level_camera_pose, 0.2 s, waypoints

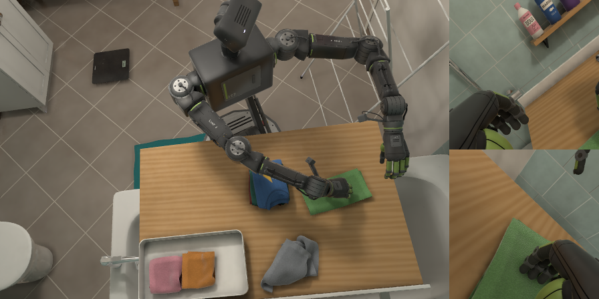R 278 1376 368, 0 100 0, 97 0 23, 56, tips 15 12 124, 21 82 125, 4 82 125, -12 83 122, -28 85 109. L 439 1234 405, 1 92 -39, -2 39 92, 56, tips 15 -11 125, 21 -82 125, 4 -83 126, -12 -82 121, -27 -85 109. Base. Camera 2248, -10 92 38, 99 11 0
R570844342500600500597500523056t500500500i500500500m500500500r500500500l500500500 L610808351501592461498539592056t500500500i500500500m500500500r500500500l500500500 B500500500

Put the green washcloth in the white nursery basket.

R570845342500600500597500523056i500501500
